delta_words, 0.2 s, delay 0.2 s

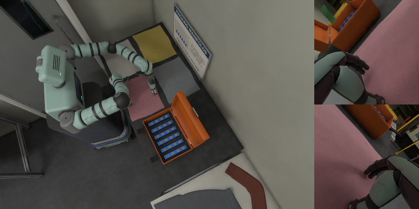R -299 1301 491, 0 100 0, 40 0 -92, 59, tips 13 3 104, 18 75 105, 4 75 105. L -125 1293 568, -1 100 0, -41 0 91, 59, tips 13 -4 104, 18 -75 105, 4 -75 105. Base. Camera 1319, -7 94 33, 100 7 0

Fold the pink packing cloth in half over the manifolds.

R down 6 tipaway 0 open 1t500500500i500500500m500500500 L right 1 down 14 near 1 tipaway 0 open 1t500500500i500500500m500500500 B500500500
